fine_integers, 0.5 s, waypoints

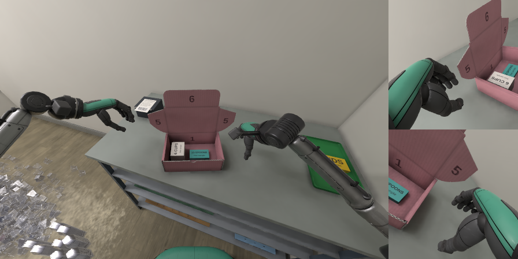R 452 -177 120, 4 0 -100, 100 5 4, 80, tips 15 -1 125, 21 94 126, 4 94 125, -13 95 122, -27 92 108. L 493 247 190, 4 -42 -91, -84 47 -26, 28, tips 15 -25 125, 21 -68 125, 4 -69 126, -12 -69 122, -27 -71 109. Base. Head 0 40. Camera 117 1 533, 71 0 -70, 1 -100 0
45226,-17722,12015,21438,22500,451,7957,1466,-73,12461,2123,9384,12584,369,9384,12539,-1278,9467,12182,-2695,9246,10794,49333,24674,19028,14129,-25406,5934,2804,1485,-2523,12485,2115,-6795,12532,404,-6860,12551,-1233,-6876,12169,-2747,-7089,10924,0,0,0,61,7039

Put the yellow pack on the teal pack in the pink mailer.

51351,-34508,13215,22617,20727,305,7939,1474,-63,12464,2120,9404,12581,373,9404,12539,-1274,9488,12180,-2738,9615,10635,49297,24653,19069,14131,-25411,5931,2847,1486,-2527,12488,2086,-6773,12539,406,-6888,12550,-1230,-6883,12166,-2723,-7035,10898,1,-8,-1,90,7041
